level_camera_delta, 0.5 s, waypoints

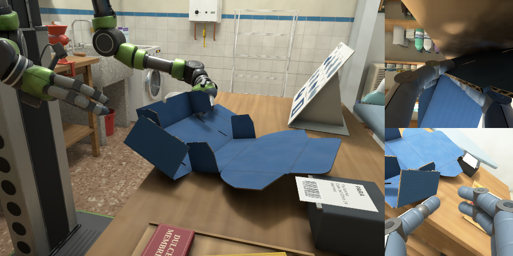R -176 168 520, 93 37 -5, 17 -53 -83, 23, tips 0 -20 145, 12 20 146, -12 20 147. L 18 290 858, -27 42 -87, 95 -3 -31, 3, tips 0 9 145, 12 -2 146, -12 -21 147. Base. Camera 1206, 1 37 93, 100 -3 0

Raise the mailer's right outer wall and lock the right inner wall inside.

R546489549575542551501t500499500i500500500m500501500 L500500501500500501497t500477486i500517491m500523491 B500500500
